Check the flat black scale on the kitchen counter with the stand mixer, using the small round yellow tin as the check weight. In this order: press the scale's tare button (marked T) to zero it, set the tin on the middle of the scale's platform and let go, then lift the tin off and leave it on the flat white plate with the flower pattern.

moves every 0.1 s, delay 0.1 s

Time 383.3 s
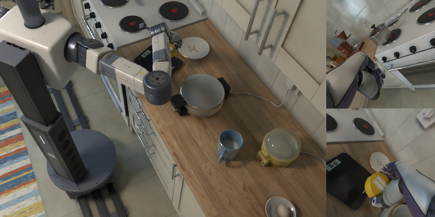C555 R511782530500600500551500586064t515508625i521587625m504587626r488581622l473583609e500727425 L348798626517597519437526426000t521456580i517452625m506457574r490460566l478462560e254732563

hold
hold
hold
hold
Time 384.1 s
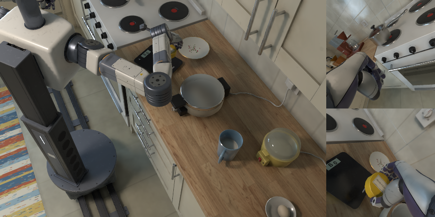C555 R512782529500600500552500586064t515508625i521587625m504587626r488581622l473583609e500727425 L349797625517597520437526427000t521456580i517452625m506457574r490460566l478462560e254732563

R496506505
R493514510
R490522516
R487528521500501500500
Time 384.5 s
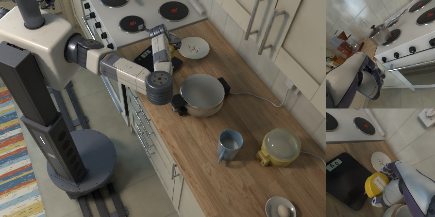C555 R510786532500600500552500586064t515508625i521587625m504587626r488581622l473583609e501728427 L349797625517597520437526427000t521456580i517452625m506457574r490460566l478462560e254732563

R486534523
R486538523
R488539517
R492536511500501500500
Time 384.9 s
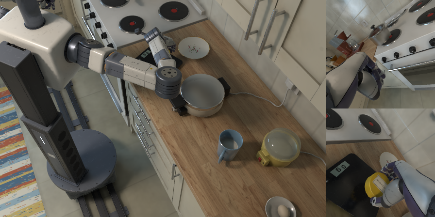C555 R504801541500600500552500585064t515508625i521587625m504587626r488581622l473583609e508734438 L349797626517597519437526427000t521456580i517452625m506457574r490460566l478462560e254732563

R496529506
R498523503
R499516501
R500510500
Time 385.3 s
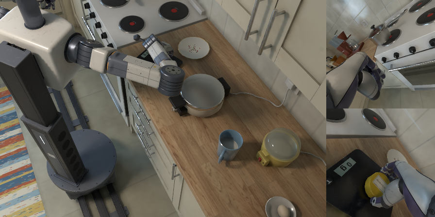C555 R502813543500600500553500585064t515508625i521587625m504587626r488581622l473583609e511739445 L349797626517597520437526427000t521456580i517452625m506457574r490460566l478462560e254732563

R500504500
hold
hold
Rt502518499i499490500m501492499
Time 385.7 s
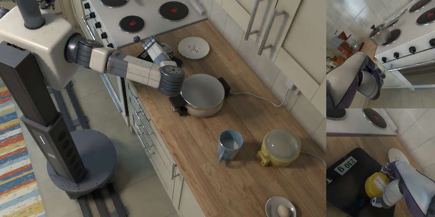C555 R502814543500600500553500585064t515508625i521587625m504587626r488581622l473583609e511740446 L349797625517597520437526427000t521456580i517452625m506457574r490460566l478462560e254732563

hold
Rt501509499i499495500m500496499
R500500500t499500500i501500500m499500500
R500499500t499498500i500502500m500502500r500502500l500502500
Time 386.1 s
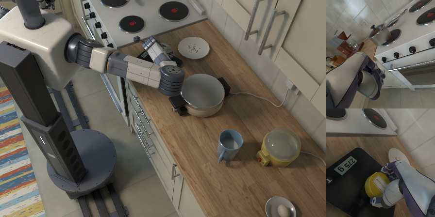C555 R502814543500600500553500585065t515507624i521588625m504587625r488581622l473583609e511740446 L349797626517597520437526427000t521456580i517452625m506457574r490460566l478462560e254732563

R500498500t500496500i500504500m500504500r500505500l500505500
R500495500t500490500i500510500m500511500r500516500l500510498
R500491500t500483499i500513500m500516500r500522500l500515495
R500485500l500512495
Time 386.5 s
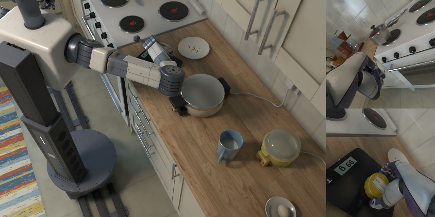C555 R502813543500600500553500585081t515499625i522596626m504596626r487593622l472591608e511740446 L349797626517597519437526427000t521456580i517452625m506457574r490460566l478462560e254732563

R500478500i500506499l500510495
R500476500
R500479500
R500487500
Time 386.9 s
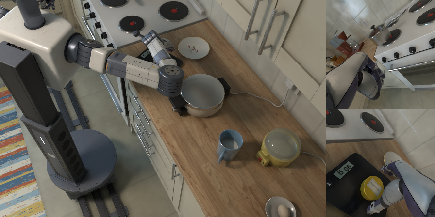C555 R502804543500600500553500585096t515488623i522605625m504605626r487605622l473603603e511738444 L349797626517597520437526427000t521456580i517452625m506457574r490460566l478462560e254732563

R500494500
hold
hold
hold
R500510500
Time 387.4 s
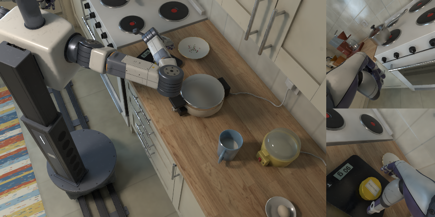C555 R502802543500600500553500585096t515488623i522605625m504605626r487605622l473603603e510737443 L349797626517597520437526427000t521456580i517452625m506457574r490460566l478462560e254732563

R501520500
R501526500
R500525500
R500519499
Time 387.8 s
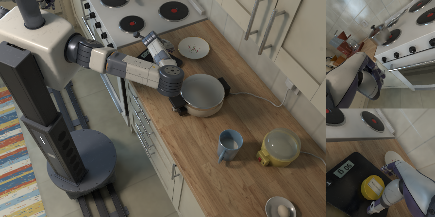C555 R503808543500600500553500585096t515488623i522605625m504605626r487605622l473603603e511738444 L349797625517597520437526427000t521456580i517452625m506457574r490460566l478462560e254732563

R500512500
hold
hold
hold
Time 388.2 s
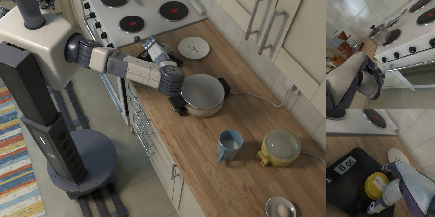C555 R503814543500600500553500585096t515488623i522605625m504605626r487605622l473603603e511740446 L349797625517597520437526427000t521456580i517452625m506457574r490460566l478462560e254732563

Rt500510501i499495501m500495500r500495500l500495503
Rt500516501i499488501m500489500r500489500l500490505
Rt500515501i500487501m500489500r500489500l500490505
Rt500512500i500490500m500489500r500489500l500489503
Rt500512500i500490500m500488500r500489500l500489502
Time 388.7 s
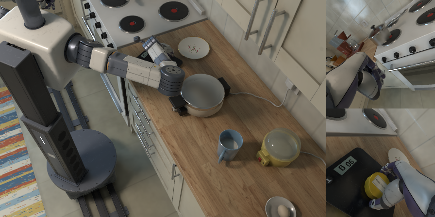C555 R503814543500600500553500585077t515503624i521593626m504596626r488595622l472594607e511740446 L349797625517597520437526427000t521456580i517452625m506457574r490460566l478462560e254732563

Rt500506500i500491500m500488500r500489500l500493501
Rt500503500i500501500m500501500r500497500l500501500
Rt501512500i500499500m500502500
Rt501520499i500496500m500501499
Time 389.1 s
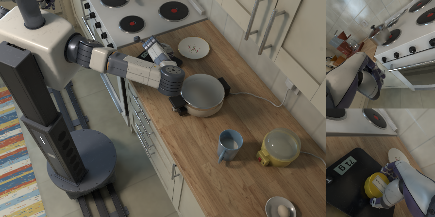C555 R503814543500600500553500585066t515506624i521587626m504587626r488584622l473584609e511740446 L349797626517597520437526427000t521456580i517452625m506457574r490460566l478462560e254732563

Rt501519498i500491500m500496499
R500499500t500516498i499489500m500493499
R500493500i499487500m500492499r500499500l500499500
R501485500
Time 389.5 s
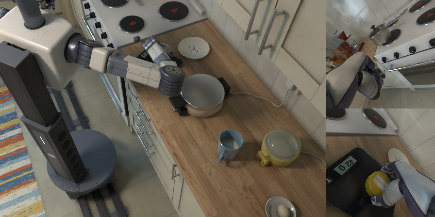C555 R503814543500600500553500585064t515511624i521591625m504591625r488586622l473587609e511740446 L349797626517597519437526427000t521456580i517452625m506457574r490460566l478462560e254732563

R505477503t501516498i499489500
R512471508
R526474517
R538482525
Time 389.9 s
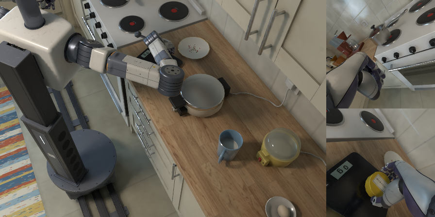C555 R505805545500600500553500585064t515510624i521590625m503590625r488585622l473586609e511738444 L349797625517597520437526427000t521456580i517452625m506457574r490460566l478462560e254732563

R545492530
R548498531
R548501531e508508529
R547501530e507507532
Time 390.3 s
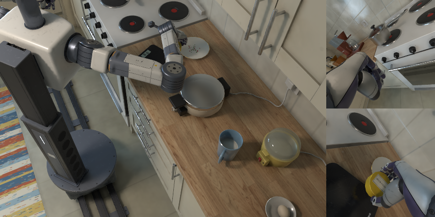C555 R522801556499600500553501585064t515510624i521590625m503590625r488585622l473586609e513742453 L349797626517597520437526427000t521456580i517452625m506457574r490460566l478462560e254732563

R546504530e505512532
R544511528e504513535
R536521523500501499500
R525528516
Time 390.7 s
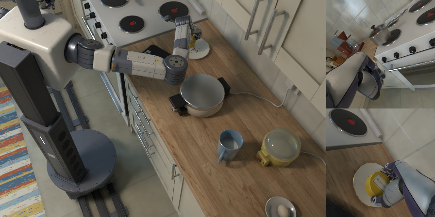C555 R541803569499600500553501585064t515510624i521590625m503590625r488585622l473586609e516746466 L349797626517597520437526427000t521456580i517452625m506457574r490460566l478462560e254732563

R513531508
R505526502
R501518500
R500511499
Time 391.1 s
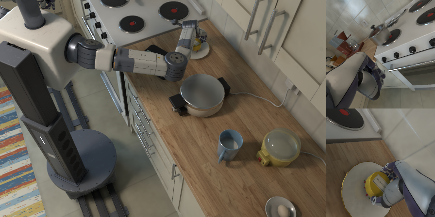C555 R548814573500600499553501584064t515511624i521590625m503590625r488585622l473586609e516751473 L349797626517597519437526427000t521456580i517452625m506457574r490460566l478462560e254732563

hold
hold
hold
Rt500508499i500495500m501497500
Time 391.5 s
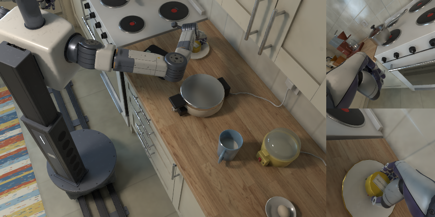C555 R548817573500600500554500584064t515510624i521590625m503590625r488585622l473586609e515752474 L349797626517597520437526427000t521456580i517452625m506457574r490460566l478462560e254732563

R500499500t499500500i500499500m500499500
R500498500t500498500i500502500m500502500r500502500l500501500
R500496500t500496500i500504500m500504500r500505500l501502500
R500490500t501487500i500511500m500511500r500513500l500508498
R499484500t501484500i500509500m500511500r500513500l500510497
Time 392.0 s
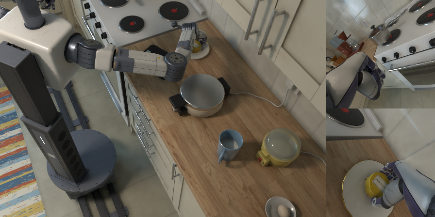C555 R548816573500600500554500584072t514506624i521593625m504593625r488588622l473588609e516751474 L349797626517597519437526427000t521456580i517452625m506457574r490460566l478462560e254732563

R498474499t500489500i500504500m500506500r500510499l499509496
R494467497l499506497
R484461492r500502500
R473460486
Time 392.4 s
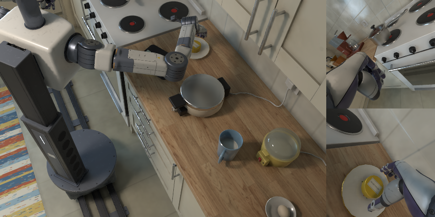C555 R546804572500600500554500584093t515493624i521600625m503601625r487601621l473597606e516748471 L349797626517597519437526427000t521456580i517452625m506457574r490460566l478462560e254732563

R463464481
R457471479
R457477479
R462481482
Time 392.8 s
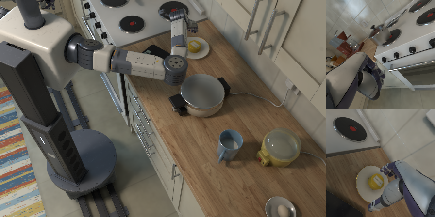C555 R531791564501600500554499584093t515493624i521600625m504601625r487601622l473597606e515743461 L349797625517597520437526427000t521456580i517452625m506457574r490460566l478462560e254732563

R469485485
R477489489
R487494494
hold
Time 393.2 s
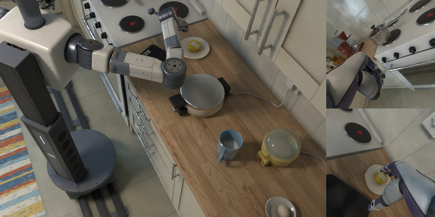C555 R519785559501600500554500584093t515493624i521600625m504601625r487601622l473597606e514740455 L349797625517597520437526427000t521456580i517452625m506457574r490460566l478462560e254732563

hold
hold
hold
hold
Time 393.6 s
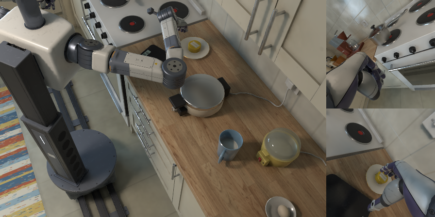C555 R519785559500600500554500584093t515493624i521600625m504601625r487601622l473597606e514740455 L349797626517597519437526427000t521456580i517452625m506457574r490460566l478462560e254732563

hold
hold
hold
hold
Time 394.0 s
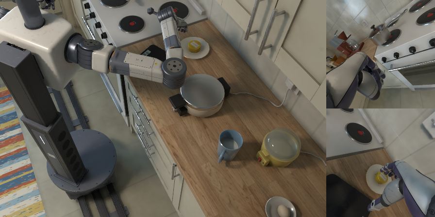C555 R519785559500600500554500584093t515493624i521600625m504601625r487601622l473597606e514740455 L349797626517597520437526427000t521456580i517452625m506457574r490460566l478462560e254732563

hold
hold
hold
hold
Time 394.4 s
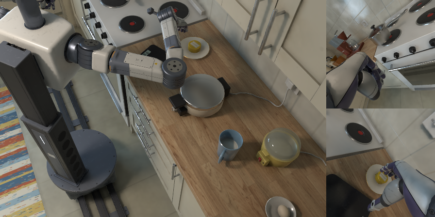C555 R519785559500600500554500584093t515493624i521600625m504601625r487601622l473597606e514740455 L349797626517597520437526427000t521456580i517452625m506457574r490460566l478462560e254732563

done
